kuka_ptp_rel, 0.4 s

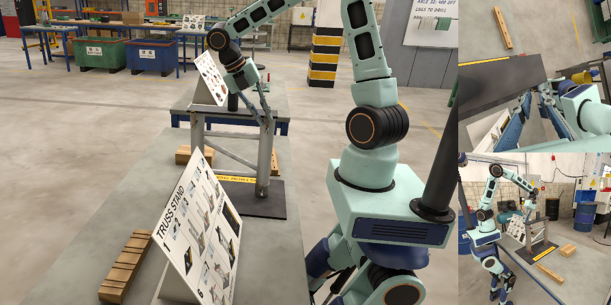R joints 56 21 38 107 -28 86 82, 296 -221 334, -50 -13 -85, -86 2 51, 19. Torso joints 391. Base. Camera 322 783 671, 7 -90 -42, -99 -10 4

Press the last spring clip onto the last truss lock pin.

PTP_REL {A1 0.65, A2 -1.98, A3 0.21, A4 0.84, A5 0.77, A6 -1.15, A7 -0.54}
GRIP(33.0)
